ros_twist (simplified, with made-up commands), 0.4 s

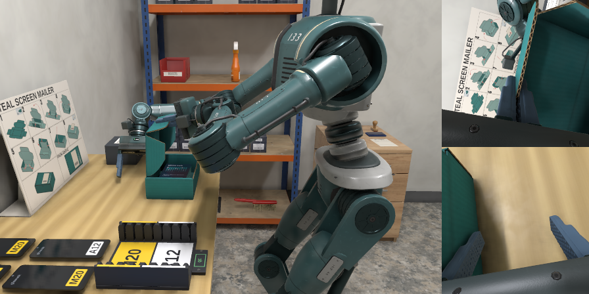R 575 -81 813, 0 61 -79, 100 0 0, 89. L 483 -68 982, 91 -33 -23, -25 0 -97, 2. Base. Camera 275 1017 1252, 3 -95 -30, -100 -3 0

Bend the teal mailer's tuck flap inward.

right_twist: {linear: {x: 0.000, y: 0.000, z: 0.000}, angular: {x: 0.00, y: 0.00, z: 0.00}}
right_gripper: {position: 0.090}
left_twist: {linear: {x: -0.005, y: -0.001, z: -0.015}, angular: {x: 0.01, y: -0.66, z: 0.01}}
left_gripper: {position: 0.000}
cmd_vel: {linear: {x: 0.000, y: 0.000}, angular: {z: 0.000}}
